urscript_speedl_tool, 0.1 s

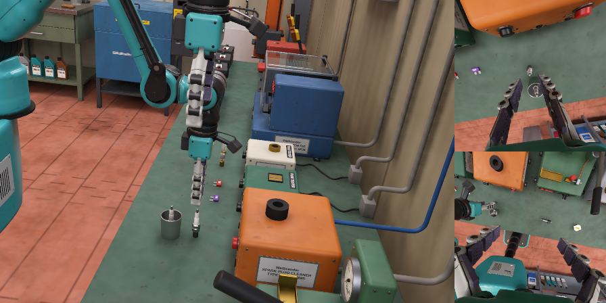R -21 259 685, 0 100 0, -8 0 -100, 116. L -18 560 928, 0 100 0, -9 0 -100, 38. Camera 693, 4 43 90, 100 -10 0

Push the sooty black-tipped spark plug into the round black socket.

speedl(in_tool([-0.006, 0.000, -0.002, 0.00, 0.00, 0.00]), a=5) # right
rq_move(0) # right
speedl(in_tool([-0.004, 0.000, -0.002, 0.00, 0.00, 0.00]), a=5) # left
rq_move(172) # left
